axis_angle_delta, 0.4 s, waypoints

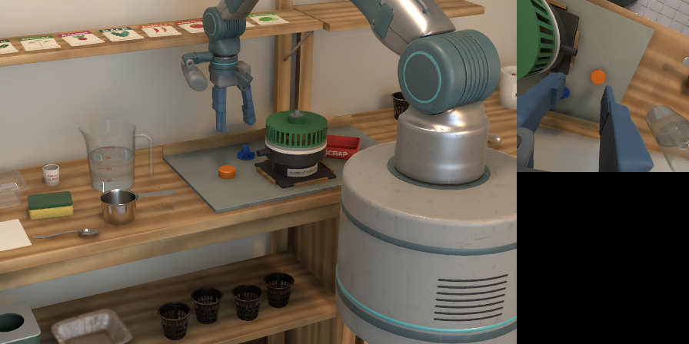R 632 305 143, 0 1 -100, -34 94 0, 59. Base. Camera -1252 515 867, 90 -14 -41, -15 -99 2

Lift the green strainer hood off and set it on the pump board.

position: 0.2 -14.2 7.9; rotation: -0.05 0.09 -0.99 1.8
base: 0.0 0.0 0.0
